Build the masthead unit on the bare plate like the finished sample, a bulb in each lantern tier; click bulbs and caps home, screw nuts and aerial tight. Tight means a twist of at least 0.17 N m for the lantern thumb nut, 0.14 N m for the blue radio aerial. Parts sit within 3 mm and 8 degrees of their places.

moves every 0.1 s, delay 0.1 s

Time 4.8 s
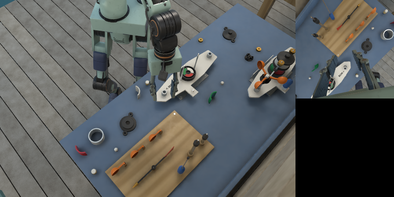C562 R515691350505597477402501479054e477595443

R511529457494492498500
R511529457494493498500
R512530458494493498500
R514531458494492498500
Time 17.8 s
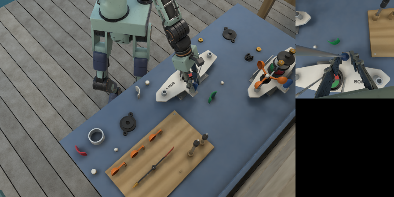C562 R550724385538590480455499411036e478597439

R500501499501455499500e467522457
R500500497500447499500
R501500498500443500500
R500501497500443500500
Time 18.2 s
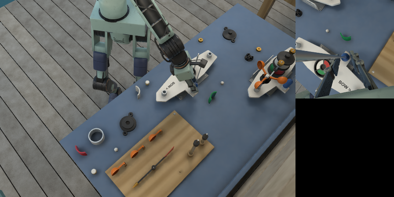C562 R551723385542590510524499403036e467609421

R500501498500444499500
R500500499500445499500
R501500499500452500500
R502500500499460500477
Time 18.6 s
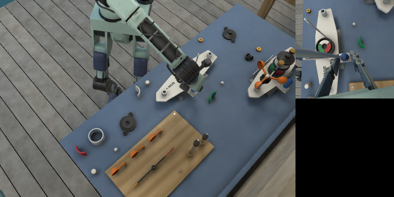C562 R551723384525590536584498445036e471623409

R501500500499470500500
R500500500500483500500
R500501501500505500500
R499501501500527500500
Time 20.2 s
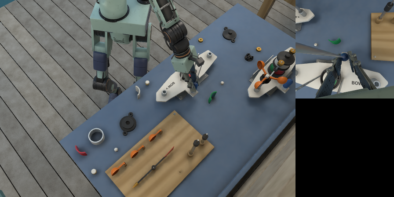C562 R550723385536590475446499416023e482595444

R501502502502531500500e533502529
R501503501502532500500
R500503501502532499500e530508524
R500503501502533499500
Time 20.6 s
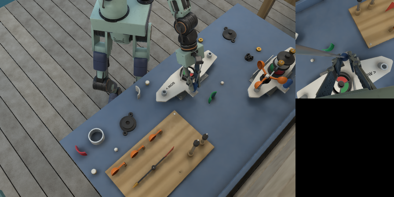C562 R551723385518590461411499455023e501596462

R500503500502541499500
R500503500502550500500
R500502499501554500500
R499502499501555500500
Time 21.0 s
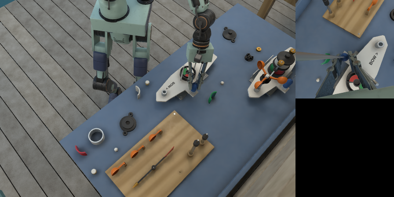C562 R552723386491591459402499519023e519607472

R499501498500557500500
R499501498499556501500
R499501499499549502500
R499501499500543502500
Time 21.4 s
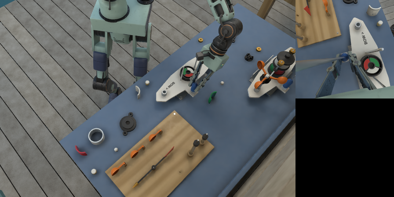C562 R552724385465591480449499586023e532624465

R498500499500533501500
R498500499500523501500
R498500500500512502500
hold
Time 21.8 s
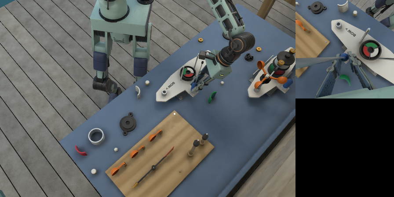C562 R552724385459591496488499599023e535631458

hold
R498500501500486501512
R499500501500470501500
R499500501500457501500
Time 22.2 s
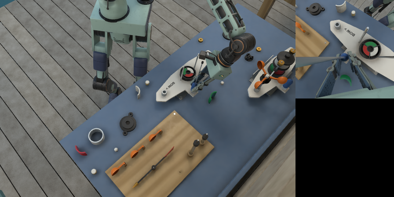C562 R552724385460591491477499597027e534627462

R500500502500449500500
R499500503500445500500
R499500502499443499500
R499500501499443499500
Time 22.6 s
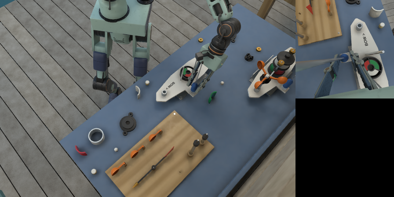C562 R551724385477591465415499553036e522610472

R499500501500445500500
R500500500500452500500
R500500499500458499500
R500500500500461499500
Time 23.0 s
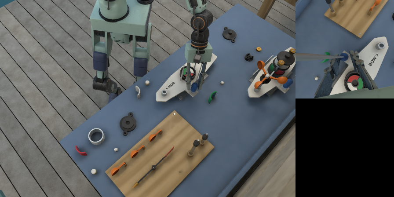C562 R551724386505591458401500486036e509600467

R499499499500466500500e464490468
R499499499500469500500e466495469
R500500500500469500500e465498467
R499501499500468500500e464502465
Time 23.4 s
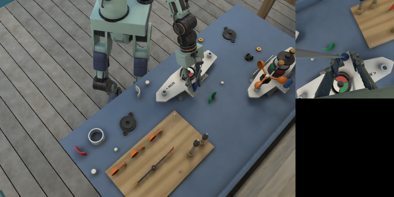C562 R551724386528590468426500433036e489595450

R500500499500467500500e465506464
R500500499501466500500e466509464
R499500499501464499500
R500501499500456499500
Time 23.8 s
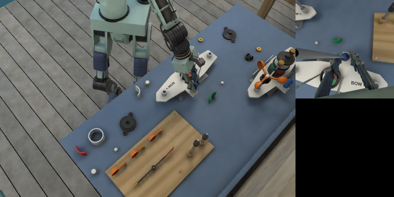C562 R550724385539591483461499408036e478597439

R500500497500447499500e472531454
R500500497500444500500
R500501498500443500500
R500501498500444500500
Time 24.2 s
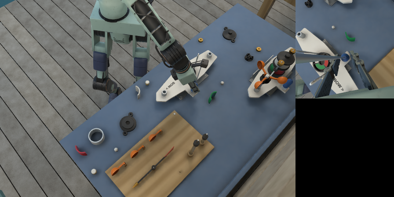C562 R551723385539590518544499410036e467613416

R501500498500446500500
R501500499500451500500
R501500500500460500477
R501500500500470500500
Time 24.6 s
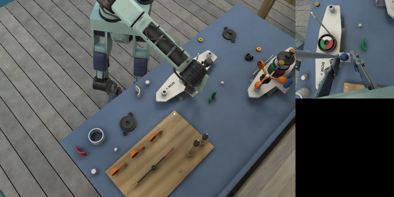C562 R551724384519590539592499460036e474627407

R501500500500482500500
R500501501500505500500
R499501502500527500500
R499501502500544500500
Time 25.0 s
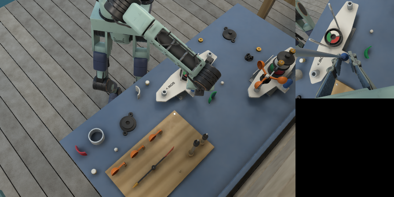C562 R551724384509590543598498482024e479632406

R499501503500552500500
R500502503500555500500
R500502504500556501500
R501502504501556501500
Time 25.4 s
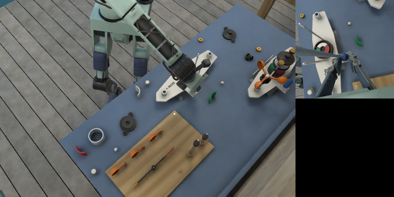C562 R550724384536590525560498420023e466616414

R501502504501553501500
R502502503501548501500
R502502503502540501500
R502502503502537501500
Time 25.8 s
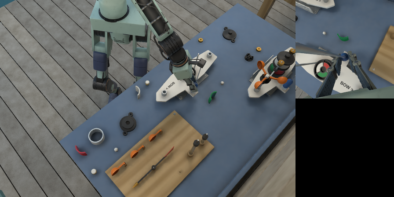C562 R550724385543590489477499403023e474598436

R502502502502535500500
R502502502502532500500e535494532
R502502502502530500500
R502502502502530500500e533501529
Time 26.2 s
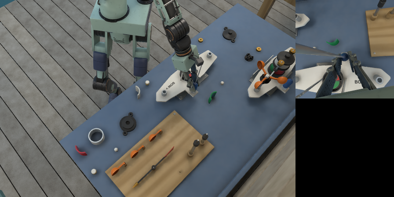C562 R550724385533590471436499423023e486595448

R502502502502532500500
R501502501502532499500e530508524
R501502501502533499500
R501503500502541499500
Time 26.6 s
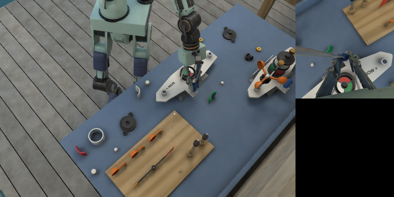C562 R551724386514590459406499466023e505598465

R501502500502550500500
R501502499501554500500
R500502499500555500500
R500501499500555500500
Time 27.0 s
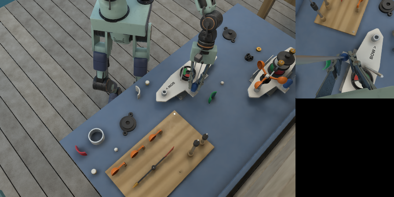C562 R552724385483591462408499540023e524611472

R500501498500556501500
R500500499500550501500
R500500499500543502500
R500500499500532502500
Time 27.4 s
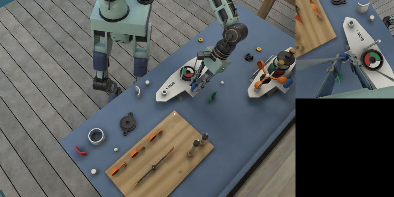C562 R552724385463591483456499590023e533624464

R499500499500522502500
R499500500500512501500
R499500500500504501500
hold
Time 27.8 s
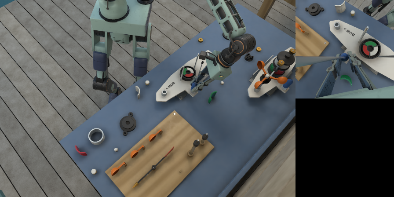C562 R552724385459591498491499600023e535632457

hold
R499500501500486501512
R499500501500470501500
R500499502500456500500
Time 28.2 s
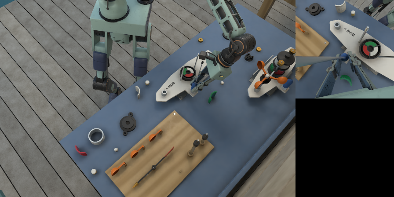C562 R552724385459591492477499597031e534628461

R500500502499448500500
R499500502499445500500
R499500502500444500500
R499500501500443499500
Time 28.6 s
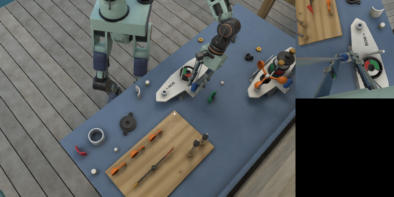C562 R552724385477591465415499553036e523610472

R499500501500445499500
R500500501500451499500
R500500499500457499500
R500500499500462500500
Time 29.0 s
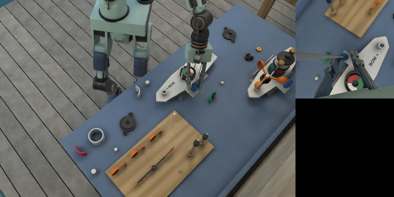C562 R551724386506591458401500486036e509599467

R499499499500465500500e463490468
R499499500500468499500
R500500499500470499500e465498467
R499500498500468500500
